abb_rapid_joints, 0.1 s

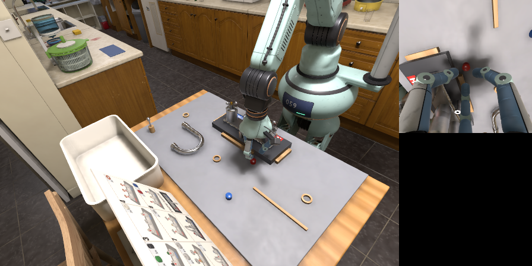R joints -10 34 103 -1 39 55, 489 91 931, 0 0 -100, 72 -69 -1, 30, tips 0 -23 146, 20 12 146, -19 11 146. Torso joints 314. Base. Camera 896 406 1472, -41 -63 -66, -77 62 -12
MoveAbsJ [-10.3,34.2,102.8,-1.1,38.6,55.1], vmax, fine, tool0;
g_MoveTo 29.9;
Set_thumb [0.0,-23.4,146.2];
Set_index [20.0,11.8,146.1];
Set_middle [-19.3,11.1,146.4];
Set_torso [313.9];
Set_base [0.0,0.0,0.0];

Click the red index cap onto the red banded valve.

MoveAbsJ [-10.4,36.2,103.1,-0.6,35.9,58.8], vmax, fine, tool0;
g_MoveTo 30.4;
Set_thumb [0.0,-23.5,146.0];
Set_index [20.2,12.1,146.2];
Set_middle [-19.7,11.2,146.5];
Set_base [-0.1,0.0,0.0];
